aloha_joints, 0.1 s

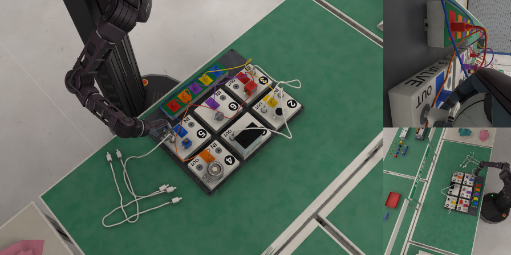R joints -43 24 51 107 97 -62 -129, 249 -436 66, 66 -31 -69, 42 91 0, 4, tips 12 28 103, 14 51 105, 6 38 53, -9 36 47, -18 35 43. Torso joints 735. Base. Camera 493 -1064 1486, -11 43 -90, 99 13 -5
[-0.753, 0.425, 0.898, 1.871, 1.692, -1.085, -2.250, 0.05, 0.012, 0.028, 0.103, 0.014, 0.051, 0.105, 0.006, 0.038, 0.053, -0.009, 0.036, 0.047, -0.018, 0.035, 0.043, 0.735, 0.000, 0.000, 0.000]

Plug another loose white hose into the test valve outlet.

[-0.741, 0.425, 0.885, 1.842, 1.689, -1.085, -2.269, 0.00, 0.015, 0.043, 0.098, 0.016, 0.035, 0.099, 0.006, 0.038, 0.053, -0.009, 0.035, 0.047, -0.018, 0.035, 0.043, 0.735, 0.000, 0.000, 0.000]
